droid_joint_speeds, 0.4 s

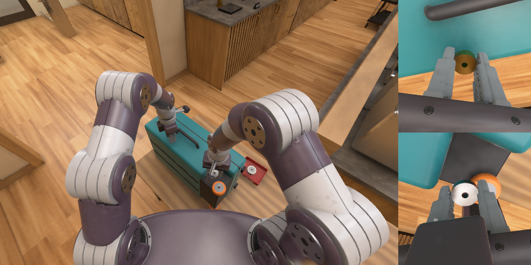R joints -26 1 52 104 0 22 36, 321 -61 362, 0 0 -100, -18 -98 0, 33. L joints -8 35 20 87 0 37 122, 489 127 368, 0 0 -100, -92 -40 0, 26. Torso joints 875. Base. Camera 16 0 1042, 60 0 -80, 0 -100 0

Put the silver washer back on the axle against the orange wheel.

[0.07, -0.19, 0.08, 0.25, 0.00, -0.14, -0.07, 0.76, 0.00, 0.00, 0.00, 0.00, 0.00, 0.00, 0.00, 1.00, 0.000, 0.000, 0.000, 0.000]
